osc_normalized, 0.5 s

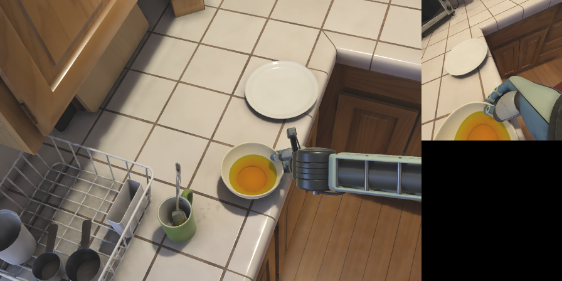R 701 205 55, 59 56 -58, 23 -81 -54, 1, tips 12 35 104, 18 44 105, 2 53 105, -10 45 102, -23 46 92. Camera 135 479 1117, 54 -12 -84, -38 -92 -11

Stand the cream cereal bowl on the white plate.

[-0.001, -0.001, 0.103, 0.000, 0.000, 0.000, 1.00, 0.000, 0.000, 0.000, 0.000, 0.000, 0.000, 0.000, 0.000, 0.000, 0.000, 0.000, 0.000, 0.000, 0.000, 0.000]
